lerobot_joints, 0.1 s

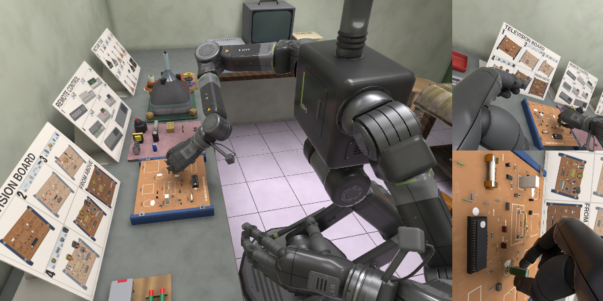R joints 87 30 -113 117 23 -79 50, 475 -110 50, 36 -52 -77, 76 65 -8, 3, tips 15 31 125, 16 55 126, 6 43 71, -10 41 63, -21 39 57. L joints -22 37 61 122 122 -78 29, 277 353 280, 9 -96 -26, -99 -8 -7, 96, tips 15 12 123, 21 -106 124, 4 -106 125, -13 -107 122, -28 -104 102. Torso joints 264. Base. Camera 414 658 685, -11 -79 -60, -99 15 -1
{"right_j1.pos": 87.4, "right_j2.pos": 29.6, "right_j3.pos": -113.0, "right_j4.pos": 116.6, "right_j5.pos": 23.0, "right_j6.pos": -78.7, "right_j7.pos": 50.2, "right_grip.pos": 3, "right_thumb_x.pos": 14.9, "right_thumb_y.pos": 31.4, "right_thumb_z.pos": 124.6, "right_index_x.pos": 16.5, "right_index_y.pos": 55.4, "right_index_z.pos": 126.1, "right_middle_x.pos": 6.5, "right_middle_y.pos": 43.3, "right_middle_z.pos": 70.8, "right_ring_x.pos": -9.7, "right_ring_y.pos": 40.7, "right_ring_z.pos": 62.6, "right_little_x.pos": -21.3, "right_little_y.pos": 39.3, "right_little_z.pos": 56.9, "left_j1.pos": -22.1, "left_j2.pos": 36.8, "left_j3.pos": 60.9, "left_j4.pos": 122.2, "left_j5.pos": 121.5, "left_j6.pos": -78.2, "left_j7.pos": 28.7, "left_grip.pos": 100, "left_thumb_x.pos": 15.0, "left_thumb_y.pos": 12.0, "left_thumb_z.pos": 123.1, "left_index_x.pos": 21.1, "left_index_y.pos": -105.7, "left_index_z.pos": 124.2, "left_middle_x.pos": 4.0, "left_middle_y.pos": -106.2, "left_middle_z.pos": 125.3, "left_ring_x.pos": -12.6, "left_ring_y.pos": -106.9, "left_ring_z.pos": 121.5, "left_little_x.pos": -28.1, "left_little_y.pos": -104.4, "left_little_z.pos": 102.2, "t1.pos": 264.1, "forward.pos": 0.0, "left.pos": 0.0, "turn_left.pos": 0.0}

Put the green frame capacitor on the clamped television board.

{"right_j1.pos": 86.9, "right_j2.pos": 29.6, "right_j3.pos": -113.1, "right_j4.pos": 116.3, "right_j5.pos": 22.4, "right_j6.pos": -78.5, "right_j7.pos": 50.4, "right_grip.pos": 0, "right_thumb_x.pos": 15.6, "right_thumb_y.pos": 34.6, "right_thumb_z.pos": 124.0, "right_index_x.pos": 16.9, "right_index_y.pos": 51.3, "right_index_z.pos": 124.6, "right_middle_x.pos": 6.4, "right_middle_y.pos": 43.2, "right_middle_z.pos": 71.6, "right_ring_x.pos": -9.8, "right_ring_y.pos": 40.9, "right_ring_z.pos": 62.4, "right_little_x.pos": -20.8, "right_little_y.pos": 39.3, "right_little_z.pos": 57.7, "left_j1.pos": -22.1, "left_j2.pos": 36.8, "left_j3.pos": 60.8, "left_j4.pos": 122.2, "left_j5.pos": 121.5, "left_j6.pos": -78.2, "left_j7.pos": 28.8, "left_grip.pos": 100, "left_thumb_x.pos": 15.0, "left_thumb_y.pos": 11.9, "left_thumb_z.pos": 123.1, "left_index_x.pos": 21.1, "left_index_y.pos": -105.6, "left_index_z.pos": 124.2, "left_middle_x.pos": 4.0, "left_middle_y.pos": -106.2, "left_middle_z.pos": 125.3, "left_ring_x.pos": -12.6, "left_ring_y.pos": -106.9, "left_ring_z.pos": 121.5, "left_little_x.pos": -28.2, "left_little_y.pos": -104.4, "left_little_z.pos": 102.2, "t1.pos": 264.1, "forward.pos": 0.0, "left.pos": 0.0, "turn_left.pos": 0.0}
